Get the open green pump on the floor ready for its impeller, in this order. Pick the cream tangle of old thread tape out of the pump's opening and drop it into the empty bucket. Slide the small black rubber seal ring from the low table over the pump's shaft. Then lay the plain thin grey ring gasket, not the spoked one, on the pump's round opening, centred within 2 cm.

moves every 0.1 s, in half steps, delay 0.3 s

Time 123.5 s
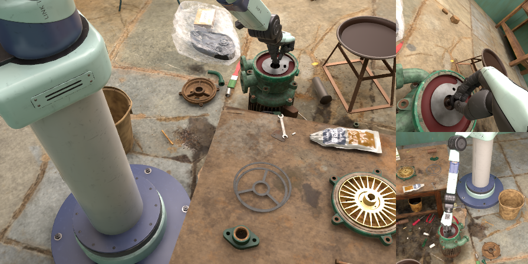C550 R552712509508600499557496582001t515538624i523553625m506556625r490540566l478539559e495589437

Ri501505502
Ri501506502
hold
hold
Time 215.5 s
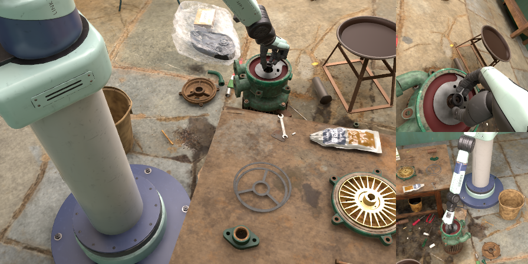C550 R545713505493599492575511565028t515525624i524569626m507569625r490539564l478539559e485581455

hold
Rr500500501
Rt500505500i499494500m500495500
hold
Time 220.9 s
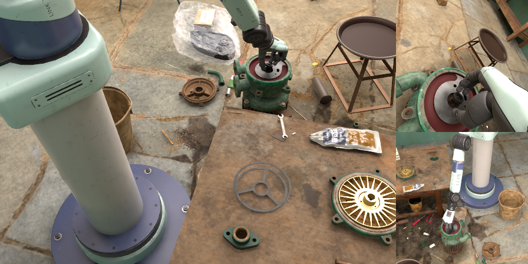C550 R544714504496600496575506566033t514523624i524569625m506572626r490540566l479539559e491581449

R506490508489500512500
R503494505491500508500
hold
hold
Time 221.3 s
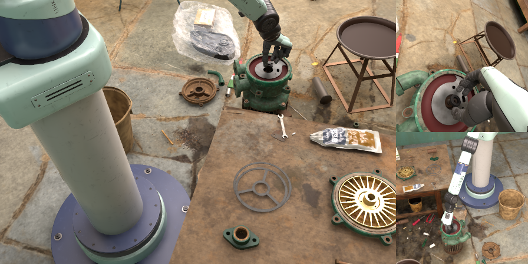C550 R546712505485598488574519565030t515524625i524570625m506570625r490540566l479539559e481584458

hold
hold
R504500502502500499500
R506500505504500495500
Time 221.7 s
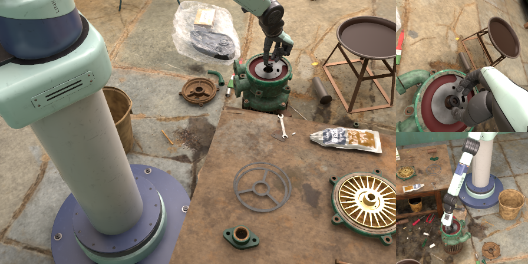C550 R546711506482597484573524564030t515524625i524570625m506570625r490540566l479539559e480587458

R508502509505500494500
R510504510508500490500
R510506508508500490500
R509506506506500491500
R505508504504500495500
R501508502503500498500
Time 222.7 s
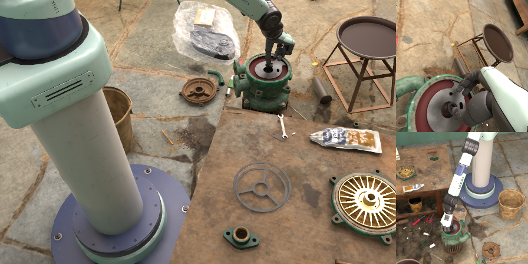C550 R549712508489599490574515565030t515524625i524570625m506570625r490540566l479539559e480589456

R491510487513500486500
R486510487511500485500
R481514484511500485500t498502499
R484510491513500484500t497500500e571514388
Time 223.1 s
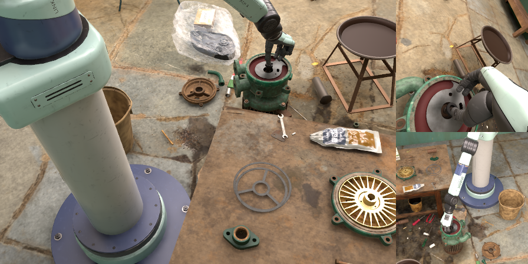C550 R549713508492599493575511565031t516523625i524570625m506570625r490540566l479540559e482587456

R488508494513498484500e559536381
R496504501515498483500t496494502
R498504501511500488500t497493502
R498506501507500493500t497492502
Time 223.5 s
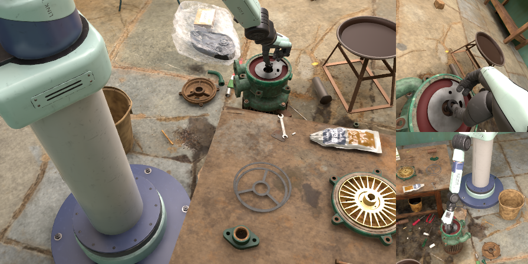C550 R547712506500600500576500565025t517530623i524570625m506569625r490540566l479540559e493582445

Rt497492501
R497508499t497493501
Rt497492501
hold
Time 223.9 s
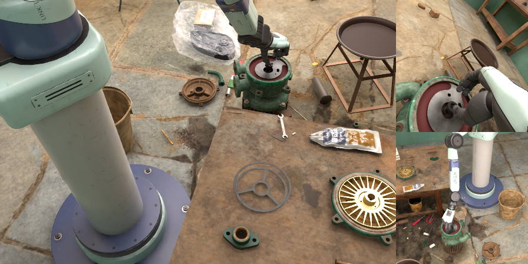C550 R547711507508599506575490565027t515527624i524570625m506569625r490540566l479540559e499586432

R500506500t497492501
R501502502498500501500t498491501
R501498502
R500496500t499500501i500495500m500496500
R499494498t500504500
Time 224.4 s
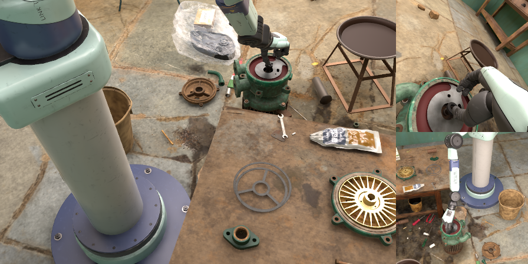C550 R547711507508599507575489565029t515526624i524570625m506569625r490540566l479540559e499587432

R500492500t501507500i500495500m500496500
R500494500498500501500t501507499i500495500m500495500
R499496498498500504500t501505500i500495500
R497500499495500506500t500504500i500495500m500495500
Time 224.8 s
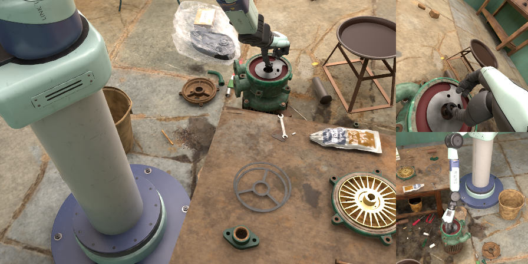C550 R547711507508600506575490565025t514525625i524565625m506566625r490540566l479540559e499586433

R497500499493500507500t500504500i500495500m500495500
R496500498493500507500t500505500i500495500m500495500
R498498497493500507500t500505500m500496500
R498500497493500507500t500505500
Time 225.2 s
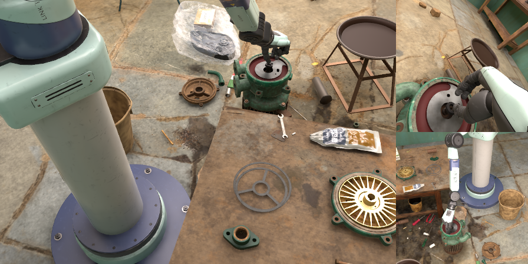C550 R547710507505600504575493565013t515531624i524560625m506561625r490540566l479540559e499583434

R496500498493500507500t500506498i499497499m500497499
R496502498494500509500t500501500i500499500m500499500
R498500497494500509500i500501500
R498500497493500507500
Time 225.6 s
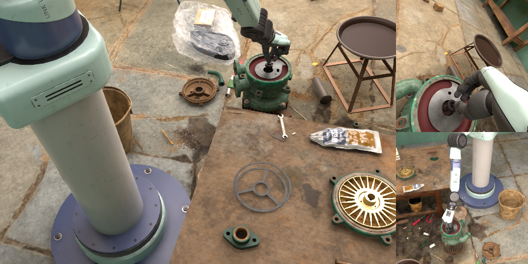C550 R546710506501600500575500566003t515537624i524555625m506556625r490540566l479539559e496580441

R499498498493500507500i500501500
R497500499493500507500
R497500499495500506500t500501500
R497502499495500503500
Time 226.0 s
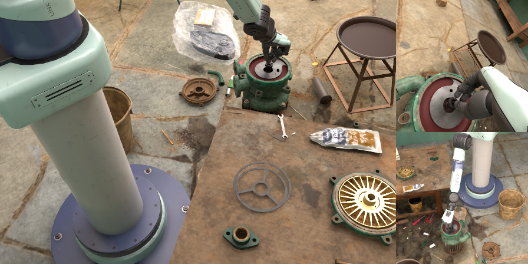C550 R546710505495600496575506566002t515538624i524556625m506555625r490540566l479539559e491578450

R499504498
hold
hold
hold
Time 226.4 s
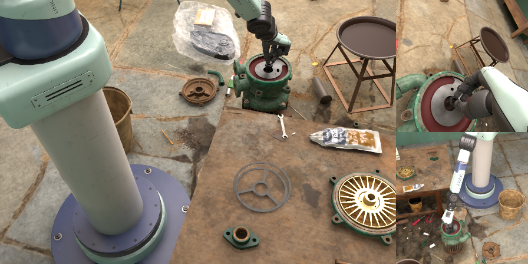C550 R545710505492599493575511565002t515538624i524556625m506555625r490540566l479540559e485578457

R500502500
R500506500
hold
R500506500
R500506500
R499508498502500499500
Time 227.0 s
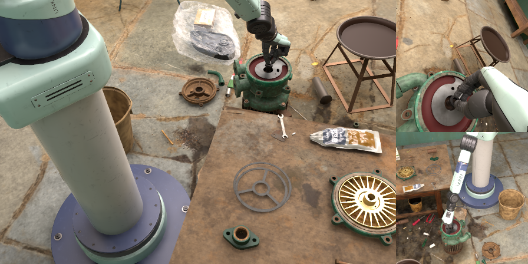C550 R545711505492599492575511565002t515539624i524556625m506555625r490540566l479540559e484580458

R497508495503500498500
R494510492505500497500
R490514490504500495500
R490516492504500495500t500499500
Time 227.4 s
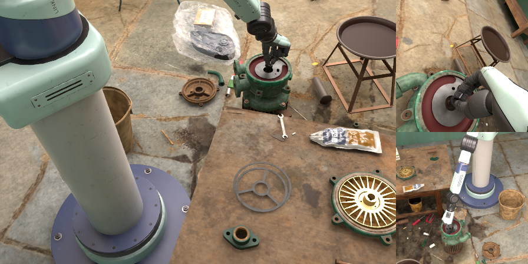C550 R545712505492599493575510565002t515538625i524556625m506555625r490540566l479539559e483581458

R490518492504500495500e541518433
R490518492504500495500t500498500e539524427
R491516494505500497500e528524442
Rt500498501e511520470
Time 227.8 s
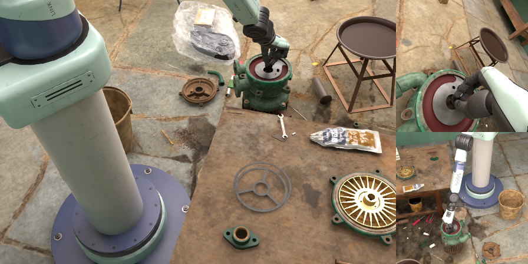C550 R545712505495600495575507566001t515539624i524556625m506555625r490540566l479540559e490579451

hold
Rt500501500i500499500m500499500
R492516496498500501500t501506498i499497499m500497499r500500498l500500498
Rr500500497
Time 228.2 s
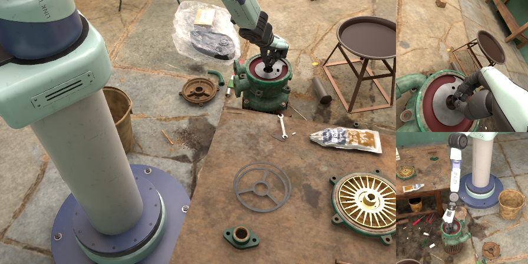C550 R545713504498600498575502566001t515539624i524555625m506555625r490540566l479539559e496581442

Rt501504498l501500497
R494516495t501503499i500497499m500501500r500500497
R494518495r500500497l500500498
R492524491501500502500t501504499m500501500r500501498l500501498
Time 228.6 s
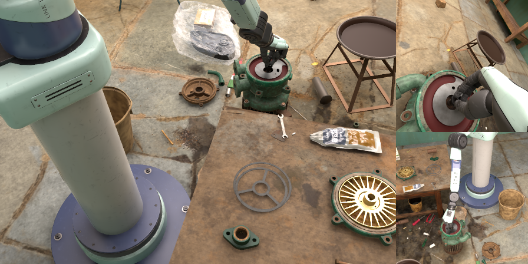C550 R544713504498600498576502565000t515540624i523556625m506553624r490540564l478540558e496581442

R489530491502500503500t501506499i499496499m500499500r500501498l500501498
R486536487505500507500t501507498m500498499r500501498l500501498
R483544485505498507500r500501497l500501498
R477552482506498505500t501505499l500501498
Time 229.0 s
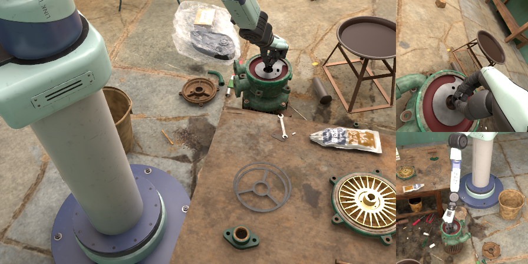C550 R545713504498600499576502565000t515539623i524555625m506553624r490540561l479540555e496581442

R477556482506498498500t501504499i499496499m500501500
R476558483501500494500i499496499r499501499e491572445
R474560484494500492500t500502500r499501500l500499500
R501502502498500501500l500499501e499496506
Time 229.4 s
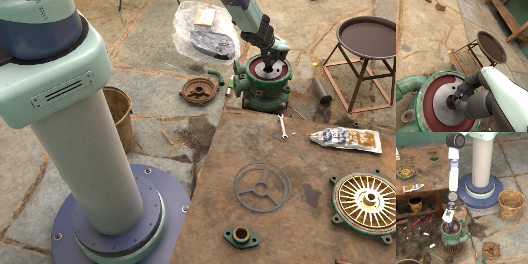C550 R544713504496600503575501566000t515541623i524556626m506552623r490541558l478541553e498583436

Rr500500501e497490517
hold
hold
R499504498500500500500
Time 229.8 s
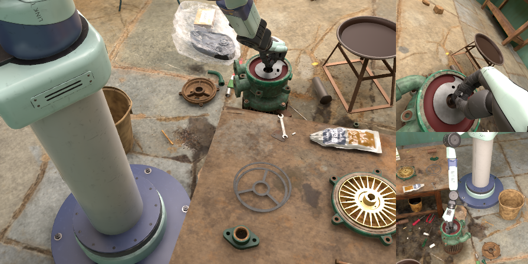C550 R544713503500600505576497565000t516544622i525560627m506553624r490542558l478541552e500586428

R499502498t500499500i500500499m500500501r500500501l501500501
R499500498t499498500m500501501r500499502
R499498498i500501500r500499503l501499502
R500494500t500499500i500499500
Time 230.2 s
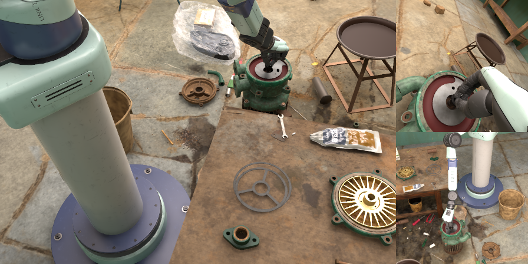C550 R544713504497600505575499566000t516542623i523554625m506553624r490542558l478541553e500585430

R500490500499500498500t500503500i500498500m500499500
R504484499497500495500t500497502i500501501m500502501r500499504l500499503
R507480500495500493500r500499505l500499504
R508480502495500493500t500496501r500499503e505474514
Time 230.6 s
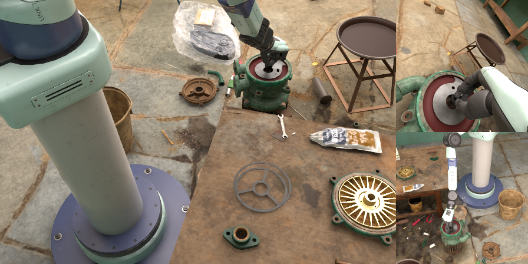C550 R544712504497600505575498566000t515541623i523554625m506554624r490541561l479540555e500585429

R506484501497500495500r500500502
R503490501
hold
hold
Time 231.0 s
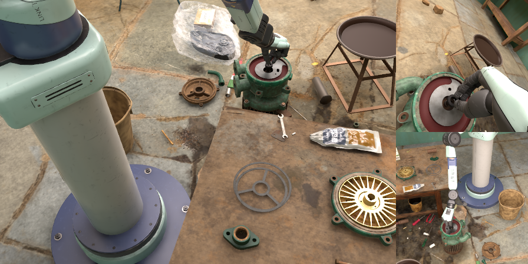C550 R545710503501600503575497566001t515539625i523555626m506556625r490540565l479539559e501582430

hold
R500500500500504500500t500491500i500509500m500509500
R500500500500508500500t500486500i500514500m500514500
R498502501499518498500t500488500m500512500
R497504502499524498500
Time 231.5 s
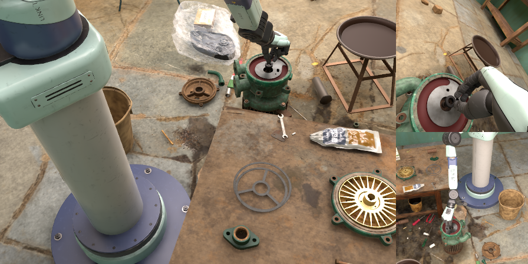C550 R546708503502600502575497566002t515538625i523555626m506556625r490540566l479539559e502580431

R497504502498532497500
R497504502499534496500
R495504503499536496500
R497504502501536497500
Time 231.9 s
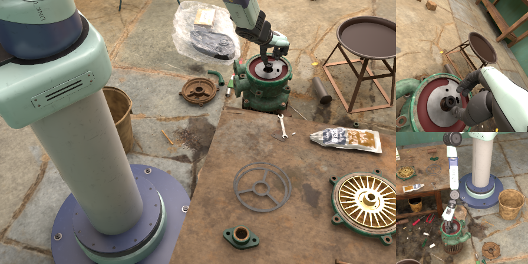C550 R546708504503600502581497559028t515525625i523569626m506569625r490540566l479539559e501580433

R498504504499538498500
R499504503498538497500
R498504504498536497500
R495504503498536497500
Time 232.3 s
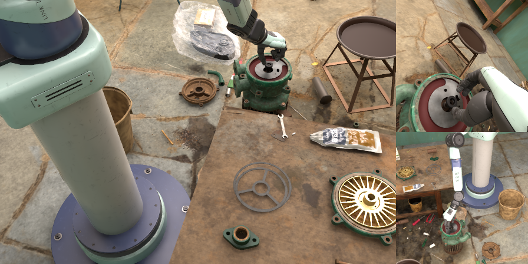C550 R545709504505600501591495540030t515524625i523569626m506569625r490540566l479539559e498582437

R495504503498536497500
R497504502498536497500
R497504502499534498500
R498504501499530498500
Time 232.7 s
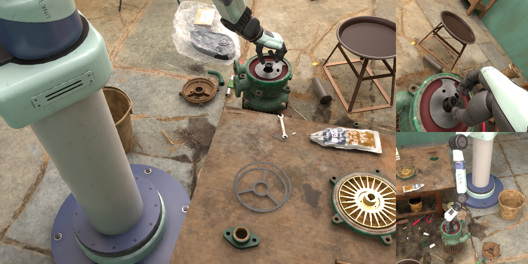C550 R545710505507600499598494518030t515524625i523569626m506569625r490540566l479539559e494585441

R498504501499520498500
R498506501499512498500
R500504500
R500504500
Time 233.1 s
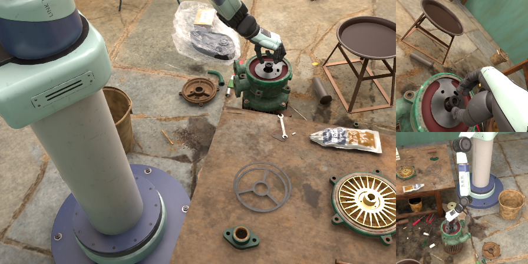C550 R544710505507600497600492497030t515524625i523569626m506569625r490540566l479539559e489590445

hold
hold
hold
R500504500
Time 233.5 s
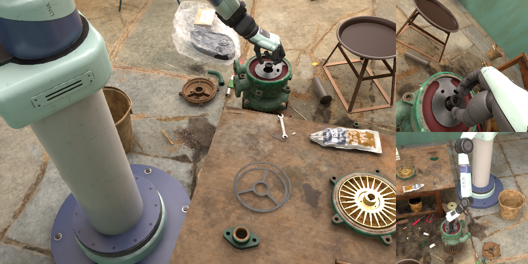C550 R544711505508600496599492492030t515524625i523569626m506569625r490540566l479539559e487592447

R502508499503500501500
R502514499
R503516501504500502500t500501500i500499500m500499500
R503516501e487510509
R502512499e486504515
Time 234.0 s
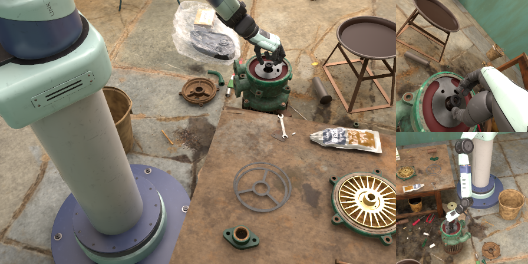C550 R544712505508600496599492492030t515524625i523569626m506569625r490540566l479539559e486593447

hold
R500502500
hold
Rt500506500i500494500m500495500
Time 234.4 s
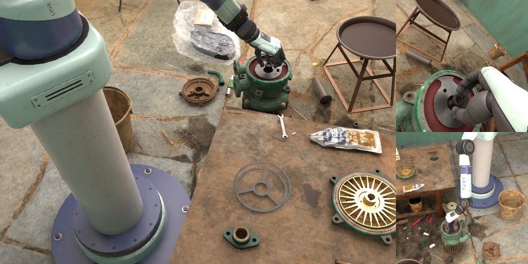C550 R545715505507600498599493492028t515525625i523568626m506569625r490540566l479539559e484595448

hold
Ri500494500m500495500
Rt500502499i500498499m500499499
Rt500507498i500495499m500497499r500500499
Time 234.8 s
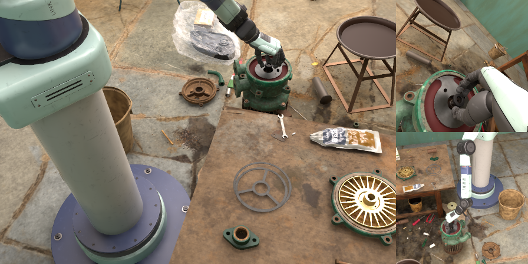C550 R545715505507600498599493492026t515526625i523567626m506567625r490540566l479539559e484595448

Rt501513497i499493498m500495498r500500497l501501498
Rt501516495i499491497m500493497
Rr500500497l501501497
Ri499491497m499493497r500500497
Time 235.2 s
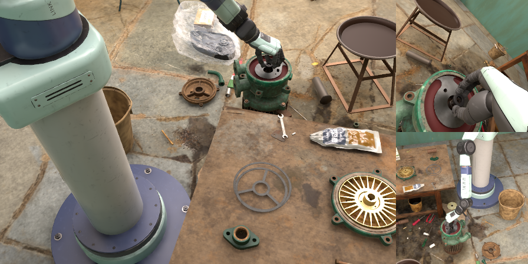C550 R545715505507600498599493492021t515528625i524564626m506565625r490540566l479539559e484595448

Rt502516496m499493498r500500497l500500498
Rr500500497l500500498
hold
Rr500501497l500501498
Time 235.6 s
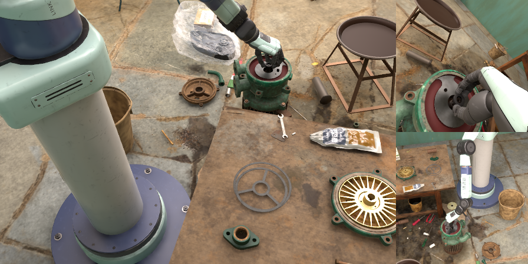C550 R544715505507600498599493492019t515529624i524563625m507564625r490540562l479540556e484595448

hold
Rr500501498l500501498
hold
Rr500501498l500501498
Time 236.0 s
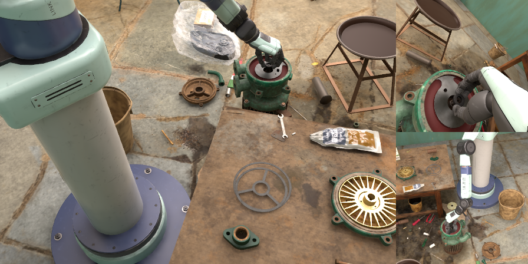C550 R545715505507600498599493492019t515529625i524563625m506563625r490540559l479540554e484595448

R500498500500498500500
R500494500499494498500
R500494500502486496500r499502499
R499496498503478493500
R498498497504468492500
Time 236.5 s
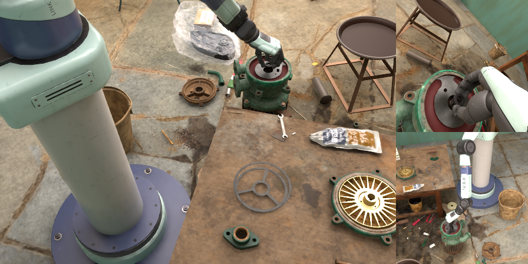C550 R545715505507600498599493493019t515529625i524563625m506563625r490542556l478542551e484594448

R498500497505462489500
R498500497505456489500
R497502495505456487500
R497500495505454487500
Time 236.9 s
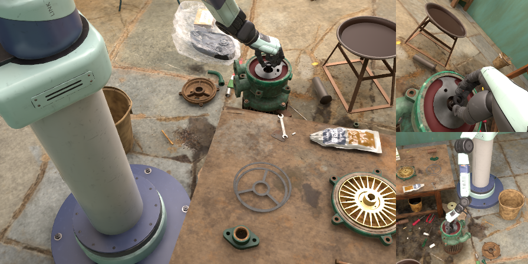C550 R544714505511599501599489507019t515529625i524563625m506563625r490543556l478542551e487590447

R495500496506454488500
R497500495505454489500
R497500495505456489500
R498500497505460489500
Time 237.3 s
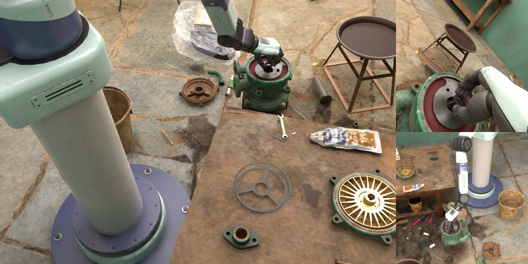C550 R544714504518598508592480533019t515529625i524563625m506563625r490543556l478542551e490586446

R498500497505464489500
R497502499504472492500
R499502498504482495500
hold
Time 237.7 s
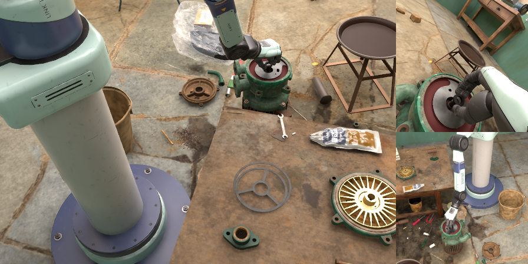C550 R544714504521596515579474555019t515529625i524563625m506563625r490543556l478542551e494586442

Rt503516495
R500498500
hold
hold
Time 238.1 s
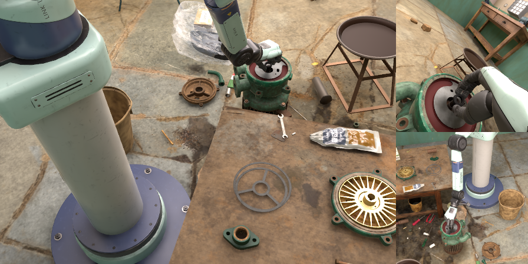C550 R544714504522595520572470563019t515529625i524563625m506563625r490543556l478542551e495587438

R500502500t502519494i497489497m500493497
R500504500501498502500t503524492i497487496m500490496
R500506500502498503500
R502506499
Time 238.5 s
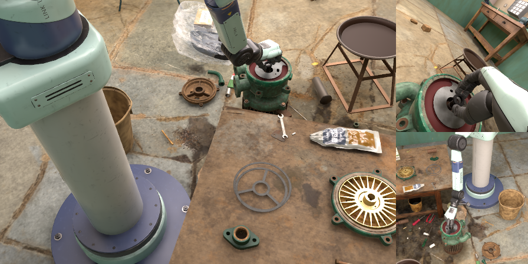C550 R544714504522595520572470562019t516529625i524563625m506563625r490543556l478542551e495587438

R503506501502500503500t503524491
R503506501
hold
hold
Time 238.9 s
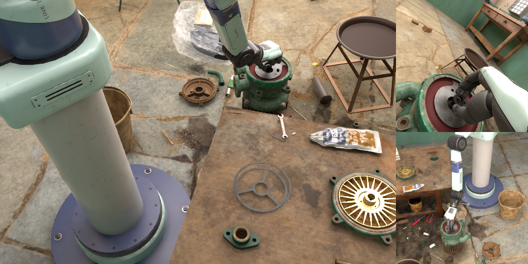C550 R544715504521596521572471563019t516529625i523564626m506563625r490543556l478542551e495588437

hold
R497506499t503533486i497482493m499486493
R497508499t503535485i497480493m499485493
R503508505
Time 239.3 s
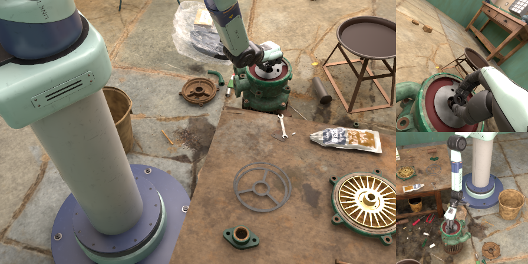C550 R544715504520596521572471563018t517530624i523564626m506563625r490543556l478542551e495589437

R508506509498500504500
R514504513491500511500
R516502513484500519500
R516502513478500525500t503537484i498484494m500488496
